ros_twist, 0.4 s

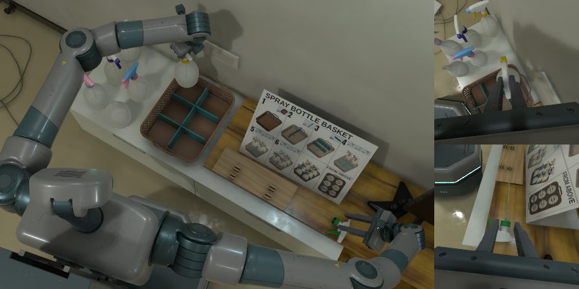R 387 -674 66, 14 63 -77, 98 -22 0, 37. L 716 28 298, 15 27 -95, 86 -51 -1, 16. Base. Camera -51 -336 1687, 33 10 -94, 32 -95 1

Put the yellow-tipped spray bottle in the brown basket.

right_twist: {linear: {x: 0.000, y: 0.000, z: 0.000}, angular: {x: 0.00, y: 0.00, z: 0.00}}
right_gripper: {position: 0.037}
left_twist: {linear: {x: -0.009, y: -0.012, z: -0.078}, angular: {x: -0.01, y: 0.00, z: 0.57}}
left_gripper: {position: 0.000}
cmd_vel: {linear: {x: 0.000, y: 0.000}, angular: {z: 0.000}}
